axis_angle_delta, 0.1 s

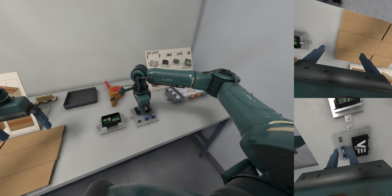R 482 -152 80, 1 -1 -100, 100 0 1, 29. L 464 274 158, 0 0 -100, 0 100 0, 110. Base. Camera 109 -32 466, 73 -29 -61, -37 -93 0

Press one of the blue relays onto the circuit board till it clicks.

right position: -0.5 -2.2 -1.4; rotation: -0.55 0.84 0.07 0.3
left position: 0.0 0.0 0.0
base: 0.0 0.0 0.0
